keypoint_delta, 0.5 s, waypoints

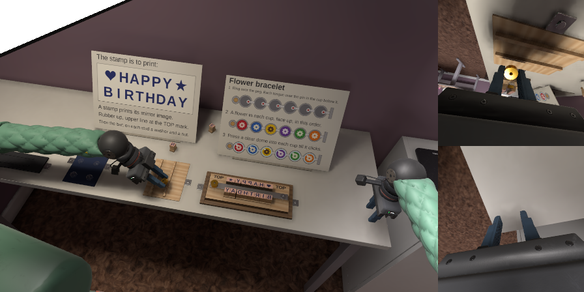R 501 847 434, 0 100 0, 17 0 99, 36. L -167 874 556, 63 77 -11, 17 0 99, 25. Camera 1724, 2 78 63, 100 -3 0

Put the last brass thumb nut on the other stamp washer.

R500500500 L537480474502490526525487575
